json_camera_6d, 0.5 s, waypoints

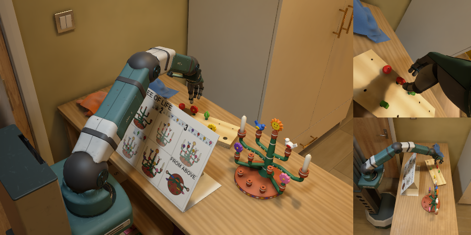R 77 -85 1612, -4 83 55, 45 -48 75, 32, tips 15 23 124, 21 70 125, 4 70 125. Base. Camera 1015, 1 -80 -60
{"arm": {"position": [0.077, -0.085, 1.612], "rotation": [-0.891, -0.280, 0.358, 0.452, -0.476, 0.754], "gripper": 0.032, "thumb": [0.015, 0.023, 0.124], "index": [0.021, 0.070, 0.125], "middle": [0.004, 0.070, 0.125]}, "base": [0.000, 0.000, 0.000]}

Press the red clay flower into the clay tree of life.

{"arm": {"position": [0.077, -0.044, 1.646], "rotation": [-0.891, -0.283, 0.355, 0.452, -0.470, 0.758], "gripper": 0.000, "thumb": [0.016, 0.039, 0.123], "index": [0.021, 0.057, 0.124], "middle": [0.004, 0.058, 0.125]}, "base": [0.000, 0.000, 0.000]}
